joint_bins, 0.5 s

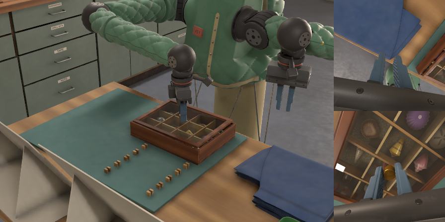R joints 98 -5 -92 85 -81 87 128, 644 347 87, -3 2 -100, 62 79 0, 21. L joints -14 93 35 105 98 -108 -140, 582 681 231, 0 0 -100, 38 -92 0, 16. Torso joints 468. Base. Camera 1597 1264 822, -61 -63 -48, -72 69 0

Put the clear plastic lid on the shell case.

129 126 125 129 125 127 130 0 128 128 128 128 128 128 128 37 128 128 128 128
